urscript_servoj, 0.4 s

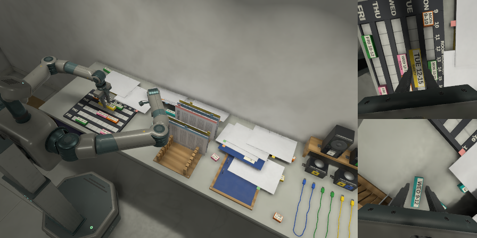R joints 83 51 -90 95 85 -85 -80, 631 -347 63, 0 0 -100, 83 56 0, 54. L joints 86 21 -92 101 -94 88 -8, 570 34 82, -1 1 -100, 100 1 -1, 35. Torso joints 657. Base. Camera -234 -987 1387, 56 30 -77, 49 -87 2
servoj([1.4497, 0.8946, -1.5704, 1.6518, 1.4835, -1.4804, -1.4039]) # right
rq_move(148) # right
servoj([1.5001, 0.3584, -1.6099, 1.7649, -1.6449, 1.5298, -0.1468]) # left
rq_move(185) # left
set_torso([0.657])
set_base([0.000, 0.000, 0.0000])

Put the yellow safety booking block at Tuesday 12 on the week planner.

servoj([1.4519, 0.8939, -1.5697, 1.6521, 1.4847, -1.4824, -1.4025]) # right
servoj([1.4669, 0.3186, -1.6295, 1.7327, -1.6835, 1.4997, -0.1359]) # left
rq_move(205) # left
set_torso([0.656])
set_base([0.000, 0.000, 0.0001])
